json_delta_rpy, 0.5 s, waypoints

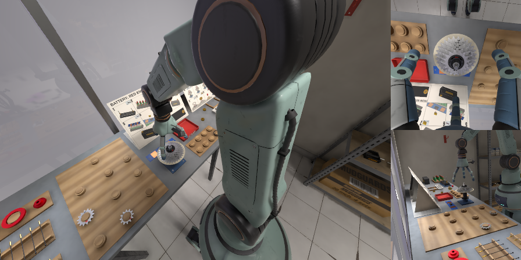R 350 -61 181, 0 0 -100, 47 88 0, 142, tips 0 -82 147, 71 41 147, -70 41 147. Base. Camera 22 149 673, 42 -52 -74, -77 -63 0

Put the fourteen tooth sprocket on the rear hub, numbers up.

{"arm": {"position": {"x": 12.3, "y": 56.0, "z": 0.0}, "rotation": {"roll": -0.4, "pitch": -0.3, "yaw": 0.0}, "grip": 0.83, "thumb": {"thumb_x": 0.0, "thumb_y": 15.2, "thumb_z": -0.1}, "index": {"index_x": -14.5, "index_y": -8.3, "index_z": 0.0}, "middle": {"middle_x": 14.1, "middle_y": -8.4, "middle_z": -0.2}}, "base": {"forward": -0.1, "left": -0.4, "turn_left": 0.0}}
